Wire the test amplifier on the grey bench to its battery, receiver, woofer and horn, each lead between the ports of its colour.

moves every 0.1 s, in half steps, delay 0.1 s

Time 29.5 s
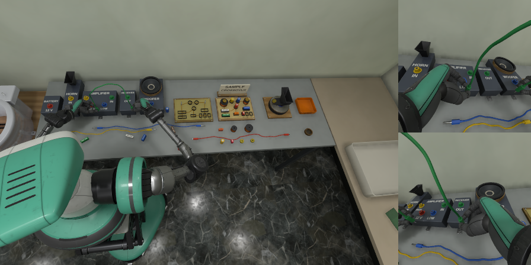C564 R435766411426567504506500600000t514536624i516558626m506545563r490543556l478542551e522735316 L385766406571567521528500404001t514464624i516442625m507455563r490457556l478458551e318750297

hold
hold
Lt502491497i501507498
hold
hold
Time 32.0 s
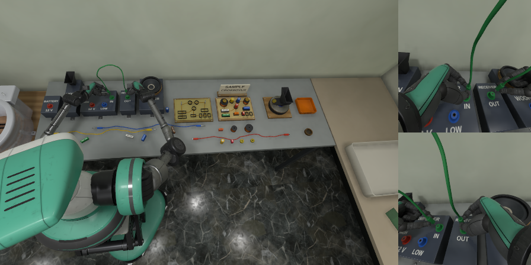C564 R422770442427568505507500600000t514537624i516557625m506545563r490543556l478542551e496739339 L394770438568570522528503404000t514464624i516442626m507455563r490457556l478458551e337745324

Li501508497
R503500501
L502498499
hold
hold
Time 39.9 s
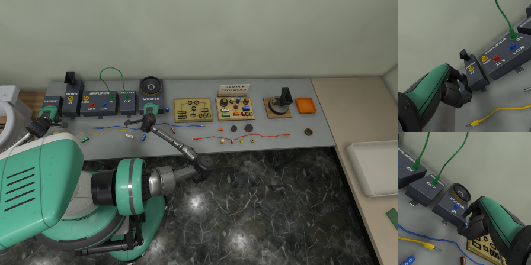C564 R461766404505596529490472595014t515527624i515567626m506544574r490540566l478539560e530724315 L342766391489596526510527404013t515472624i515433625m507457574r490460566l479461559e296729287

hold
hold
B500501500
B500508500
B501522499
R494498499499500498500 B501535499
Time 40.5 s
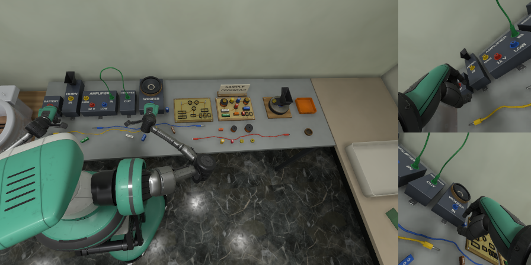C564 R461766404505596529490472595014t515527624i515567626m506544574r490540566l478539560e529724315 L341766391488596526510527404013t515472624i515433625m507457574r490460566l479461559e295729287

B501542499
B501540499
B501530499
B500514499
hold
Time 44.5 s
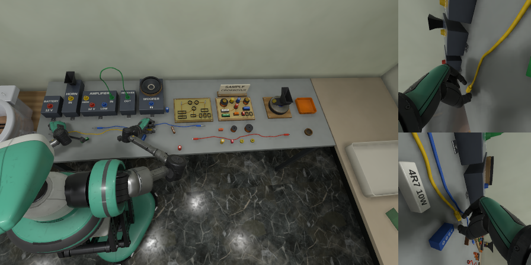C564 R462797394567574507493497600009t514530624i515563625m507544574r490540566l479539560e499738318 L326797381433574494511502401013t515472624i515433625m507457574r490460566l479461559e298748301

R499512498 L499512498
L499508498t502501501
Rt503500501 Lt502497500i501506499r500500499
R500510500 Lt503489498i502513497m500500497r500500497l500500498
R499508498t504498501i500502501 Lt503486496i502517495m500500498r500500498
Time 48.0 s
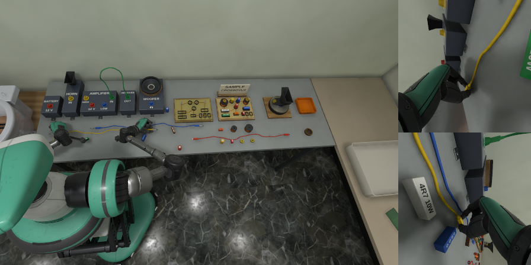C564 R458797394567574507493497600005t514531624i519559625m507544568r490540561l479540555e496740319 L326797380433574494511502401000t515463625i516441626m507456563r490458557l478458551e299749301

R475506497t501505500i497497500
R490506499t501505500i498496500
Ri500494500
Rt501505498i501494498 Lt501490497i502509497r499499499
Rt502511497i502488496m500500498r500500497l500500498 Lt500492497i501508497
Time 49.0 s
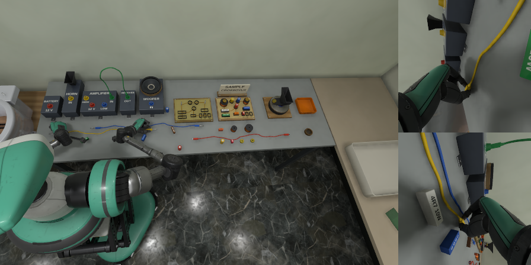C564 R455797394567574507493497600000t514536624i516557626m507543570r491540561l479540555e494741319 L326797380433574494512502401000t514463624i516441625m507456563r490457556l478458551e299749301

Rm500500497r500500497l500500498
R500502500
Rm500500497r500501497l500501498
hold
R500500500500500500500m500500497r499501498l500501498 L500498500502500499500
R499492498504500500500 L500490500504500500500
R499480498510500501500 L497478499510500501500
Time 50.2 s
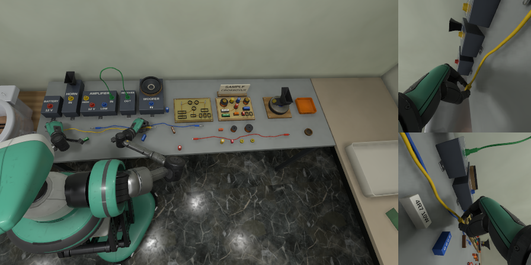C564 R454789394563574524493474596001t515535624i516558626m507545563r490543556l478542551e497740317 L325789381433573513511527404000t514463624i516441625m507456563r490457556l478458551e295747297

R489464502534494521500i501491497 L484464501537506487500
R488464503529492524500 L482464502533508482500
R483466503524490527500 L480466503529510478500
R480470503519488531500 L480468505525514473500e451452469
R475470506515484533500 L478470506522516470500
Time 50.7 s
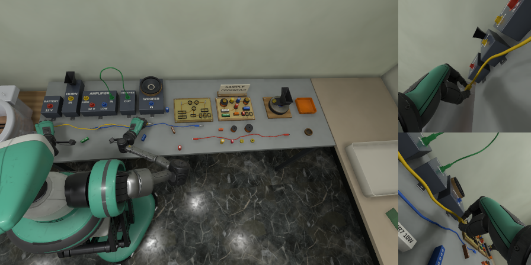C564 R450780395542576549496447585001t515535624i516557626m507545563r490543556l478542551e504735311 L321780382449576541512553416000t514463624i516441625m507456563r490457556l478458551e283739287

R470470509508482535500 L476470510514518470500
R466470509500482535500 L476470510508518467500
R461474510495482534500 L477470512502518466500
R458474512492482533500e513474506 L481472514499518463500
R452474513489482535500e509478511 L482476516494518464500
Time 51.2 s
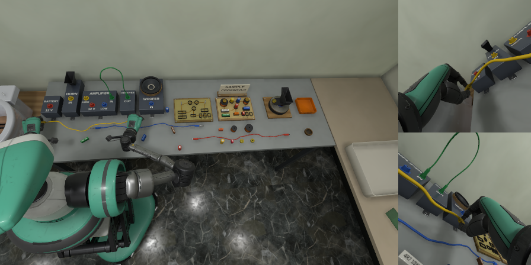C564 R440774398512583554499445584001t515535624i516557626m507545563r490543556l478542551e508730310 L316774385477583551515555418000t514463624i516441625m507456563r490457556l478458551e274725281

R449476513486484534500t501509497e503486512 L484476517492516465500
R446480512483484534500t501511496i502489496e495496515 L487480517490514464500t502490497i502509497
R443480514482486532500t501509497i502491497e491500520 L491480520490514464500t501492498i501507498
R440482513479488531500 L493482519488512465500t502490497i502509497
R439484512479488531500t502511496i502490496 L497484518485510465500t502492498i501507498
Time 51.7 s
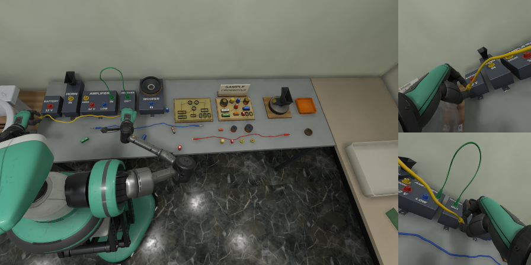C564 R424768401477589540502460591001t515535624i517557626m507545563r490543556l478542551e507728315 L314768390514589544520541411000t514463624i516441625m507456563r490457556l478458551e268709278

R435486512479490531500t502513496i502488496 L500486519485510465500
R432486511479492534500t502514495i502486495 L502488518487508463500
R427488512478494533500t502512496i501488495 L504488518486506462500
R423488512478494533500t502514496i501486495 L508490521484504463500
R413490511478496533500t502512496i501488495e452524537 L516490523484502463500
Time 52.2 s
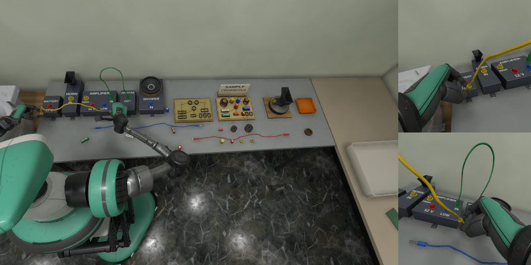C564 R406765403452585522505477597000t515536624i516557625m507545563r490543556l478542551e502732321 L316765394543585532524524406000t515463624i516441625m507456563r490457556l478458551e268707280

R406492508479498534500t502514495i502486495e445528536 L525492522484502463500
R401492507481500533500t503515495i503484494e437532534 L534492521486500462500
R403494506481500530500t502517494i503483493 L536494520487500463500
R423492505486500523500 L530494514490500473500
R450494503491500515500t502517494 L520494509494500483500
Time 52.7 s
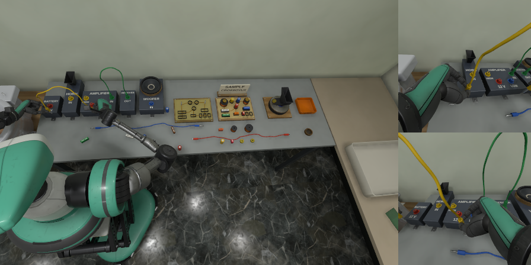C564 R381763405429570507507497600000t515536624i516557625m507545563r490543556l478542551e487739330 L324763399568570522527504404000t515463624i516441625m507456563r490457556l478458551e269711287

R478496502495500508500t502515495i502485495 L511496503496500490500
R493498500t502509497i502491497m500501499
Rt502508498i501492498 L502500499
hold
Rm500500501 L500500500
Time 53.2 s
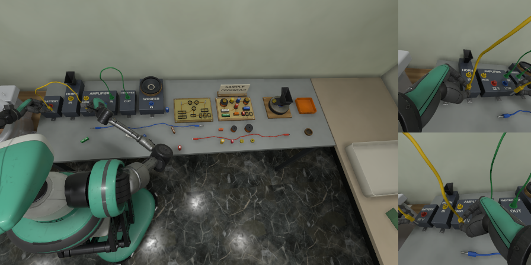C564 R376762405426567505507500600001t515536624i516557626m507545562r490543556l478542551e482741331 L326762400572567520527500404000t515463624i516441625m507456563r490457556l478458551e270712288

hold
hold
hold
R492500514 L505500516
R482500532502500499500 L511502533499500503500
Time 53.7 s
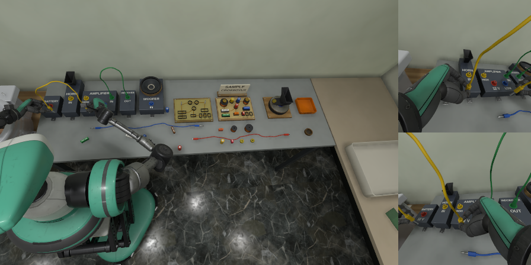C564 R376762405426567505507500600001t515536624i516557626m507545563r490543556l478542551e482742331 L326762400572567520527500404000t515463624i516441625m507456563r490457556l478458551e270712288

R467498558502500496500 L519504561
R457500578504502495500 L525506583498498504500e535534572
R450498587504502495500t501509497i502490496 L529506593499498506500i501509497
R453500583504500495500t501511497i502488496 L527506589t501490497i501511497
R466502570504500495500t501513496i502487495e440472540 L520508575500500504500t501488496i502512496
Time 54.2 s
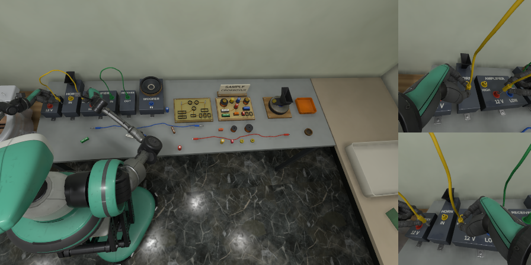C564 R367762422428569507507498600001t515535624i516557626m507545563r490543556l478542551e468739340 L332763418570569519527500404000t515463624i516441625m507456563r490457556l478458551e277720303

R477504559t501515495i502486495 L513508560t501486495i502514495
R486508546t502516494i503484493 L503510547t502485494i503515494
R493510535t502518494i503482493 L499510536t502483493i503517493
R498508520m500500499 L496508521t502483494
Rt502512496i502488496 L500502507500498500500
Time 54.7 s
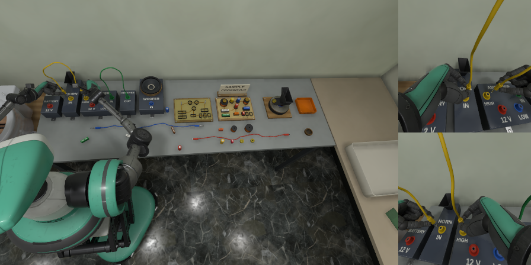C564 R362764435429570507507496600000t515536624i516557626m507545563r490543556l478542551e456734347 L334766432569570519527500404000t515462624i516442625m507456563r490457556l478458551e287724316

R500498500t501507498i501492497
hold
Rm500500501
hold
hold
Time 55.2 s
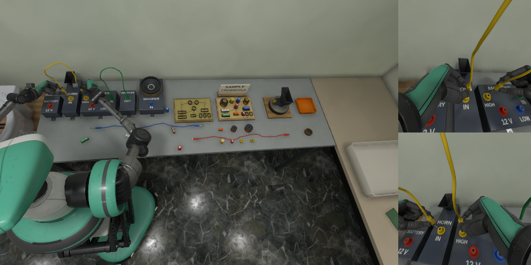C564 R362764436429570508507496600001t515536624i516557626m507545563r490543556l478542551e455734347 L334766432568570520528500404000t515462624i516442625m507456563r490457556l478458551e288725316

hold
hold
hold
hold
hold
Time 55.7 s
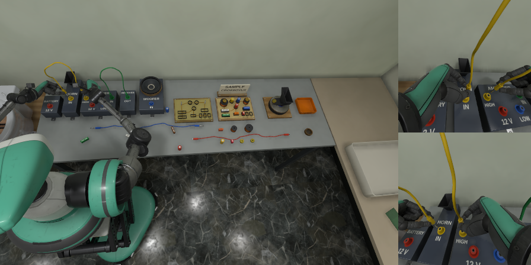C564 R362764436429570508507496600001t515536624i516557626m507545563r490543556l478542551e455734347 L334766432568570520528500404000t515462624i516442625m507456563r490457556l478458551e287725316

hold
R501504497 L500504500
R499508494 L500508500
R497512495 L503512501
R498512497 L501510502
R500512500 L500510500
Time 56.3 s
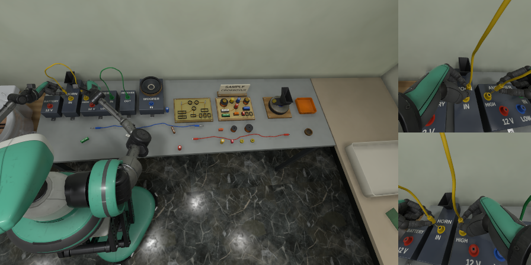C564 R362766435429570508507496600001t515536624i516557626m507545563r490543556l478542551e455735347 L335768432569570520528500404000t515462624i516442625m507456563r490457556l478458551e288726317

R500510500 L499510498
R500510500 L499510498
R502512499 L500510500
R500512500498500497500 L502510499499500503500
R497510502496500493500 L503510501499500506500
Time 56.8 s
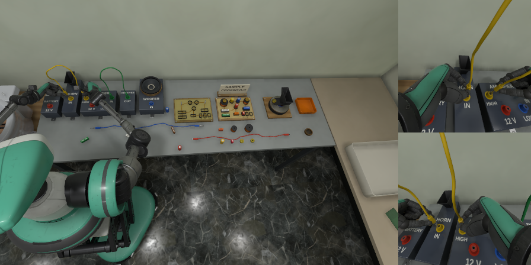C564 R362770435429570508507496600001t515536624i516557626m507545563r490543556l478542551e454735346 L334771432568570520528500404000t515462624i516442625m507456563r490457556l478458551e289727317

R495506503496500490500 L503508501500500507500
R497506502496500490500 L503508501499500506500
hold
R500500500
L502500499501500502500
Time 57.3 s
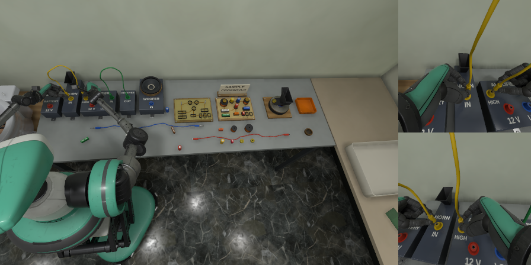C564 R361771435434575505507499600001t515536624i516557626m507545563r490543556l478542551e452734348 L335773432566573519528500404000t515462624i516442625m507456563r490457556l478458551e290726318

hold
hold
hold
hold
hold
R498502501498500497500t501510497 L500502500499500503500t502481492i504519492
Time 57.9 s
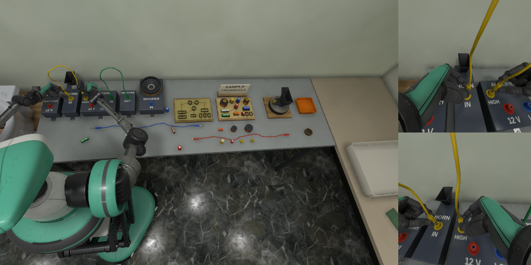C564 R361771435434575505507499600001t515536624i516557626m507545563r490543556l478542551e452734348 L335773432565573519528501404000t515462624i516442625m507456563r490457556l478458551e289726317

R497504502497500495500i502490497 L503504501499500506500t502479492i504521491
R497510502497500495500 L503510501t502479491
R498518501497500495500t501510496m500500499 L503516501499500503500
R498522501t501512496i502489496 L500522500
R497524499t501514495i502486495 L500524500
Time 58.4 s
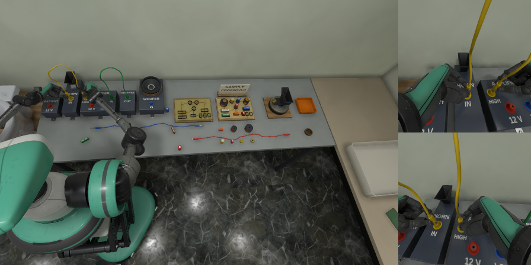C564 R361773436436577504507501600000t515536624i517557626m507545563r490543556l478542551e450733348 L335774432563575519528501404000t515462624i516443625m507456563r490457556l478458551e290727318

R497526499t501516495i502484494 L500526500
R497530499t501518494i502482493 L503532498
R496534500t501520492i503481491 L504536500
R494536499t501522491i504479490 L506538501
R494534499 L507536500
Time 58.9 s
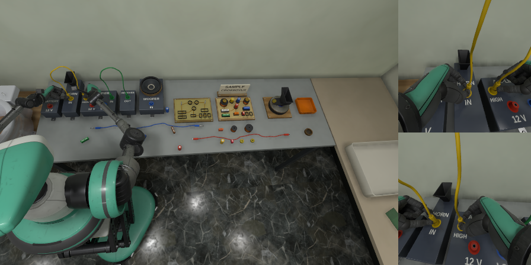C564 R361777436436577504507500600000t516537624i518556625m507545562r490543556l478542551e448734347 L336778432563575520528502404000t515462624i516443625m507456563r490457556l478458551e292729318

R490536499 L509538499
Rt501520492i503478490 L507540500
hold
R491536501
hold
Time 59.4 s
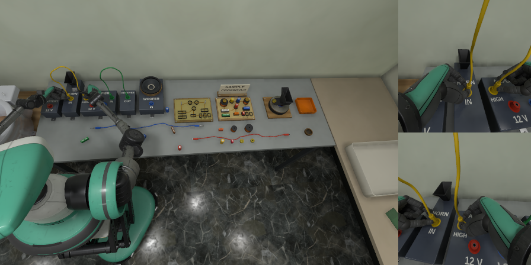C564 R360777435435576505507499600000t516538624i517557625m507545562r490543556l478542551e447734347 L336779432563574521528503404000t516461623i516442625m507456563r490457556l478458551e292729318

hold
R491528501 L508530502e503498505
R491522501 L508522502
R491514501 L508514502
R491506501 L508506502
R491500501 L508500502
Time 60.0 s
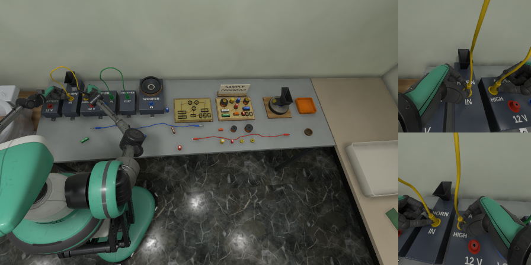C564 R360777435436577504507500600000t516538624i517557625m507545562r490543556l478542551e448734347 L336778432563575520528502404000t515461623i516442625m507456563r490457556l478458551e291728318

R493496500e500492504 L507496500t503479492
R493496500e500494504 L507496500
Re499496503
hold
hold
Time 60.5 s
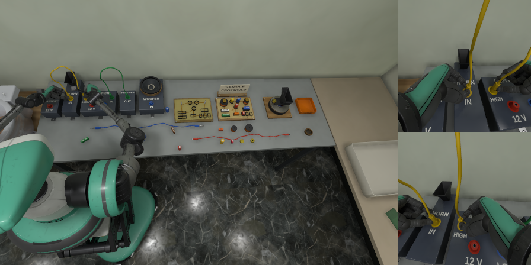C564 R360777436437578504507501600000t514537624i517556625m507545562r490543556l478542551e449733348 L336778432563576519528501404000t514461624i516442625m507456563r490457556l478458551e291727318

Rt503516494i502483493 Lt503484494i503517494
R493500500t501506498i501494498 L507500500t501495498i501506498
Rt500499500i500501500 Lt500501500i500499500
R496500498t500499500 L504500500t500501500
R509496495t500499500i500502500 L492496495t501502500i500499500
R522494494t501498500i501502500 L479492489t501502500i500499500
R537490491t501494500i500505500m500500502r500499502l500499501 L466490483t501507500i500495499m500500502r500501501l500501501
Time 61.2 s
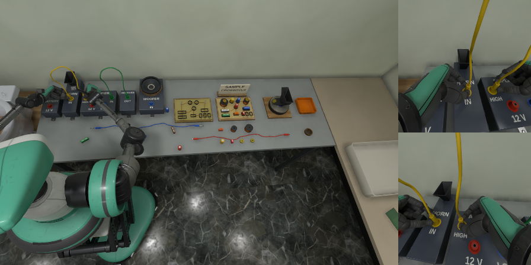C564 R360776435437577504507501600002t514535624i516559625m507545562r490543556l478542551e449733348 L335778432563575519528501404001t514463624i515439626m507456563r490457556l478458551e290727318

R543490485t501492500i499507500m500497504r500497503 L462490476t500509501i499494500m500501505r501503503l500500503
R540488470m499498507r500498506l501498505 L468488463m500501504r500502506l500501503
R532486452m500498505r500499504l500499503 L479486447m499501507r500501504l501501506
R527482425m500500506r500500503l501499506 L489480422t500502500r500500503
R528478405m500501505r500500502e574516464 L496476402m499500505r500500502
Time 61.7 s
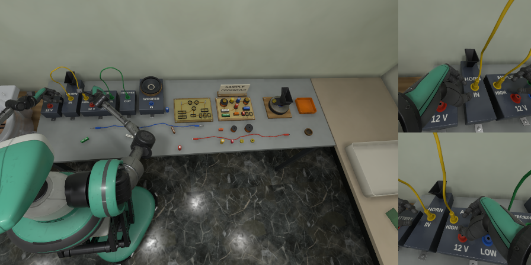C564 R370774429437577504507501600012t515528624i515566625m506543569r490540561l478540555e462736345 L328775424563576519528501404012t515472625i515433626m507457568r490460561l478460555e283725310

R545476402503498493500r500500502l501499504e583506463 L498474398501502509500r500500502l500500502
R566478412507498484500r500500502l500500502e586494464 L499476407502502518500r500500502
R588484436508498474500m500500501r500500502l500500501 L499484426502502527500m500499501r500500502
R600488457509496469500r500500502 L500486446502504534500m500499501r500500502l501501501
R607492472511496465500 L499490461503504538500r500500502
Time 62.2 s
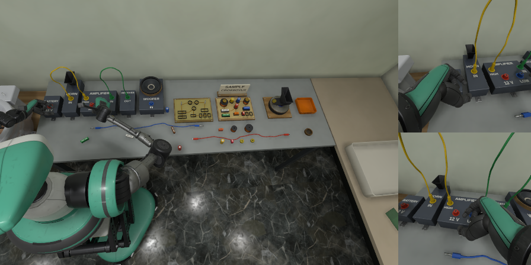C564 R384768408445583507507496600013t515527624i515567625m507544573r490540564l479539559e482737335 L326769401554582520527506404013t515473624i515433626m506457573r490460564l478460559e271715292

R608494480512496462500 L498490471504502540500
R608496488514496461500e563454473 L497490476505502539500
R605496491514496461500e560452472 L499492479505502539500
R605496491515496463500 L497494480504502540500
R605498491513496464500 L500496481504502540500
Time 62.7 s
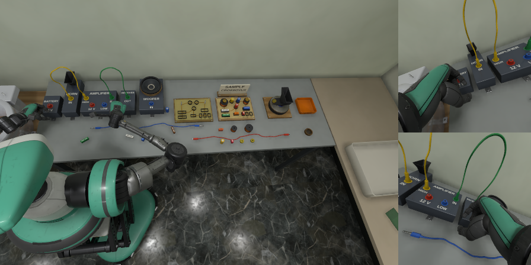C564 R415767403477596518499481598013t515527624i515567625m507543574r490540566l479539559e503725326 L324767393520595523520519404013t515473624i515433626m506456574r490460566l479461560e270713288

R604498493513498464500 L500494481504502540500
R599496493511498465500 L500496481504502537500
R577498492508498471500 L498498485503502528500
R552500496506498482500 L498498489502502518500
R525500499504500491500 L500498496499500510500
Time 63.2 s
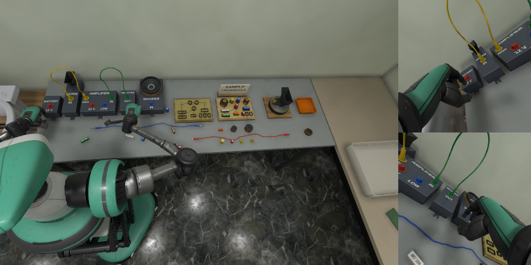C564 R439766401502596527491473596013t515527624i515567625m507543574r490540566l479539559e511717318 L323766389493596526512527404013t515473624i515433626m506456574r490460566l479461560e271715290

hold
hold
hold
hold
hold
B500499500
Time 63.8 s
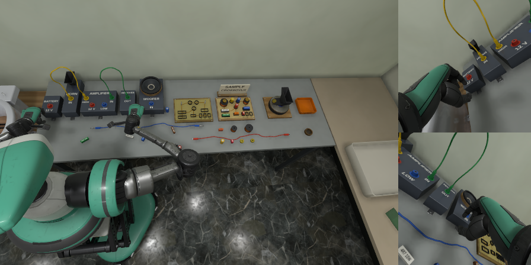C564 R442766401506596528490472596013t515527624i515567625m507543574r490540566l479539559e513716316 L322766388488596526511527404013t515473624i515433626m506456574r490460566l479461560e271715290

B500496500
L500500500 B499492500
B498488500
B498483500
B498479500
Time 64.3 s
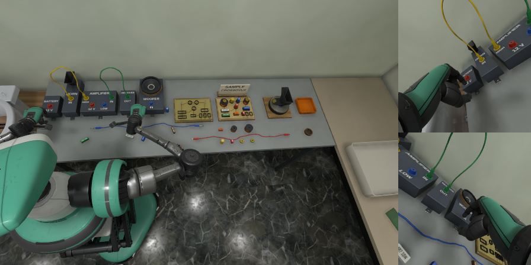C564 R445766401506596528490472596013t515527624i515567625m507543574r490540566l479539559e515716316 L326766388489596526511527404013t515473624i515433626m506456574r490460566l479461560e274715290

B497475500
B497471500
B497467500
B496463500
B495460500
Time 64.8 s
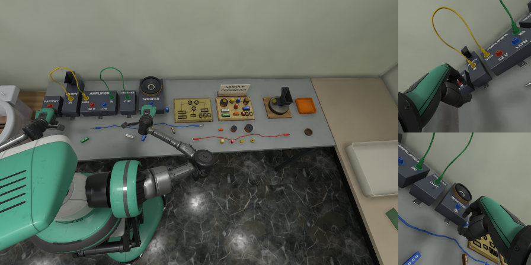C564 R462766401506596528490472596013t515527624i515567625m507543574r490540566l479539559e533716316 L342766388489596526511527404013t515473624i515433626m506456574r490460566l479461560e291715290

B495456500
B495453500
B494450499
B494448499
B494445500
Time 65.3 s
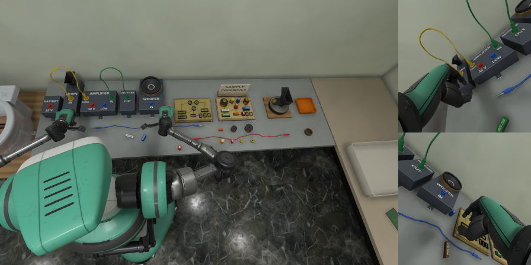C564 R487766401506596528490472596013t515527624i515567625m507543574r490540566l479539559e557716316 L367766388489596526511527404013t515473624i515433626m506456574r490460566l479461560e316715290

B494443500
B494441500
B494440500
B493439500
B493438499
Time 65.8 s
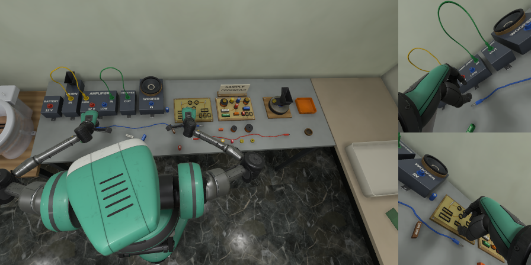C564 R514766401506596528490472596013t515527624i515567625m507543574r490540566l479539559e582716316 L395766388488596526511527404013t515473624i515433626m506456574r490460566l479461560e340715290

B493437499
B493436500
B493436500
B493436500
B493437500
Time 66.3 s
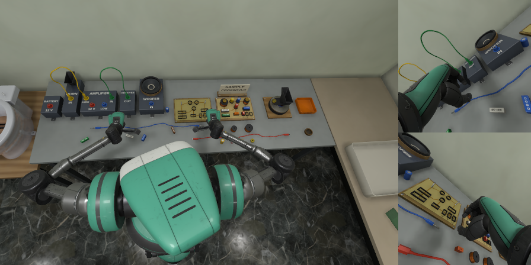C564 R547766400506596528490472596013t515527624i515567625m507543574r490540566l479539559e614716315 L428766388488596526510527404013t515473624i515433626m506456574r490460566l479461560e373715290

B493438500
B493439500
B493441500
B494442500
B494444499
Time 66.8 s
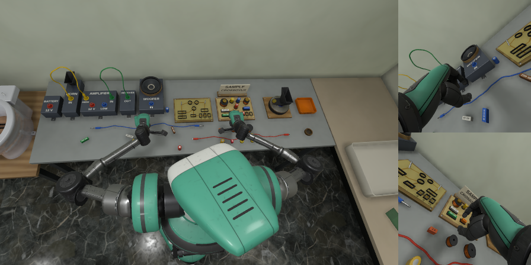C564 R582766400506596528490472596013t515527624i515567625m507543574r490540566l479539559e652716315 L463766387488596526510527404013t515473624i515433626m506456574r490460566l479461560e411715289

B494446499
B494450500
B495452500
B495455500
B496458500
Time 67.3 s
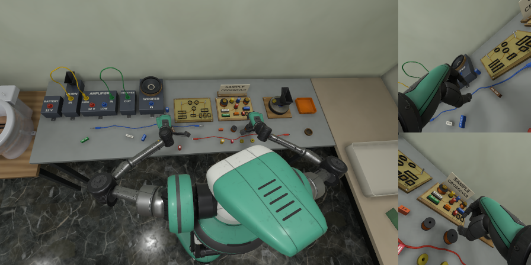C564 R608766399506596528490472596013t515527624i515567625m507543574r490540566l479539559e679716314 L489766387488596526510527404013t515473624i515433626m506456574r490460566l479461560e437715289

B496462500
B496465500
B496469500
B497473500
B498477500
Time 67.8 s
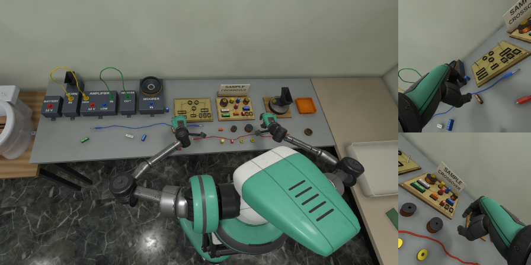C564 R625766399506596528490472596013t515527624i515567625m507543574r490540566l479539559e693716314 L505766387488596526510527404013t515473624i515433626m506456574r490460566l479461560e452715289

B498481500
B498486500
B499490500
hold
hold
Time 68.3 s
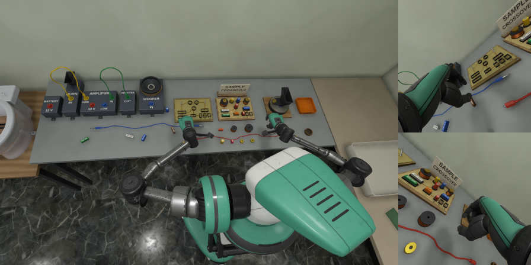C564 R633766399506596528490472596013t515527624i515567625m507543574r490540566l479539559e702716314 L513766387488596526510527404013t515473624i515433626m506456574r490460566l479461560e461715289

hold
hold
hold
R502500499
hold
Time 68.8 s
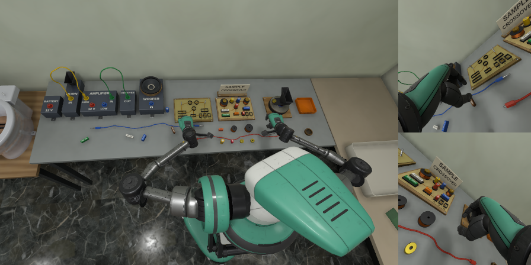C564 R632766399506596528490472596013t515527624i515567625m507543574r490540566l479539559e703716314 L513766387489596526510527404013t515473624i515433626m506456574r490460566l479461560e461715289

hold
hold
R509504499500500496500 L504504500498500504500
R522512498496502490500 L511512498496498509500
R543522497495504480500 L520522495492498517500
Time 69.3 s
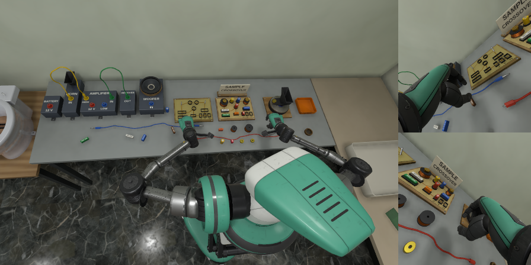C564 R634767399509596528490473596013t515527624i515567625m507543574r490540566l479539559e703716314 L514767386486596525510526404013t515473624i515433626m506456574r490460566l479461560e462717290

R559530497493506474500 L527532495487496525500
R569538497490506469500 L532538494486496530500
R573540497489506467500 L534540493484496531500
R572540495491506466500 L535540492484496531500
R572540495491506466500 L534540491484496531500
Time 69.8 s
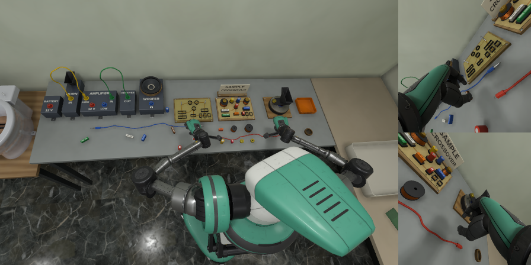C564 R652776398536591519489484598013t515527624i515567625m507543574r490540566l479539559e703715313 L520777384462592512508516402013t515473624i515433626m506456574r490460566l479461560e472729302

R572542495491506466500 L532540492485496533500
R572540495491506466500 L534540493486498530500
R570538495492506468500 L534540493486498530500
R565536495491504470500 L531538493486496527500
R550528497494504478500 L523528495489496521500
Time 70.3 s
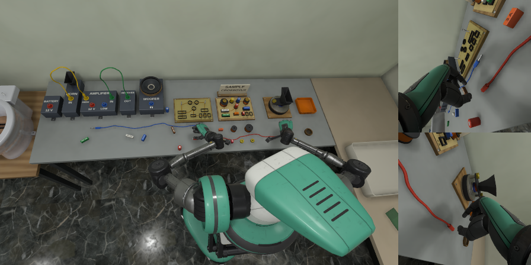C564 R672786396561579509491495599013t515527624i515567625m507543574r490540566l479539559e703718312 L528787382438579500508505400013t515473624i515433626m506456574r490460566l479461560e487738313

R532518499496502486500 L514518496492498514500
R513508499499502491500 L505508497
hold
R500498500500500500500 L500500500
R500498500
